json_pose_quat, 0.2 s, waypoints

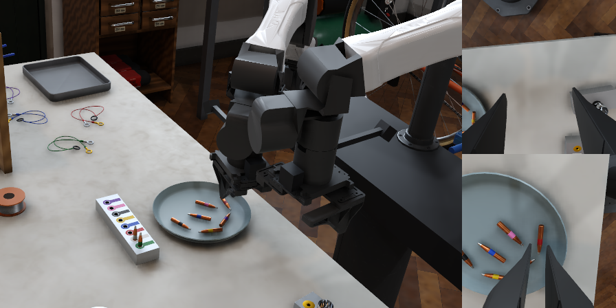R 426 -3 34, 2 2 -100, -99 14 -2, 17. L 382 197 113, -6 -2 -100, -7 100 -1, 75. Camera 973 768 686, -49 -70 -52, -85 52 11
{"right": {"position": [0.426, -0.003, 0.034], "rotation": [0.013, -0.656, 0.755, 0.000], "gripper": 0.017}, "left": {"position": [0.382, 0.197, 0.113], "rotation": [0.030, 0.035, -0.999, 0.008], "gripper": 0.075}}

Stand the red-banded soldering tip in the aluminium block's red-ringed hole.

{"right": {"position": [0.425, -0.003, 0.030], "rotation": [0.009, -0.665, 0.747, 0.003]}}
